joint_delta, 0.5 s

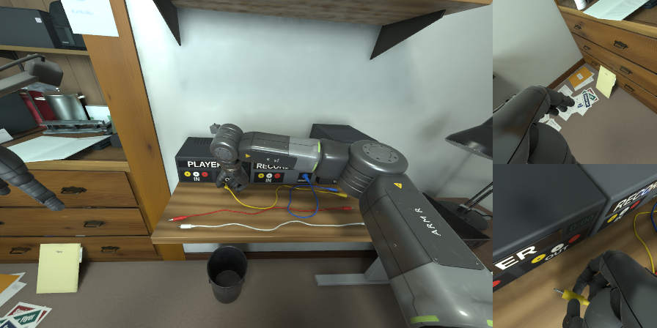R joints 113 30 -96 89 -101 91 -39, 604 -128 38, 21 42 -88, 26 -89 -37, 0, tips 18 36 106, 18 57 108, 7 45 62, -10 44 56, -22 42 51. L joints 153 41 -113 111 -85 102 -59, 468 226 204, 15 -9 -98, -50 -86 0, 96, tips 15 12 123, 21 -106 124, 4 -106 125, -13 -107 122, -28 -104 102. Torso joints 181. Base. Head -20 22. Camera 168 -31 406, 80 -31 -51, -33 -94 6

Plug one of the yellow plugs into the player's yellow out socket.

R499498500490507508506499t501507497i501493496m500499500r500500500l501500501 Lm500500500 B500500500
